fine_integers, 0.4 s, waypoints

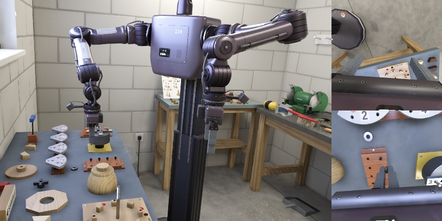R 433 -176 110, 1 0 -100, -58 -81 0, 7. L 439 381 253, 0 0 -100, 84 54 0, 110. Base. Camera 1192 745 552, -79 -56 -25, -59 80 7
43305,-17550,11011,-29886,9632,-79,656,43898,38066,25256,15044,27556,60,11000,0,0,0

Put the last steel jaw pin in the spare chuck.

34760,-27913,15252,-29921,9643,-8,0,43902,38037,25273,15043,27557,66,11000,6,2,3
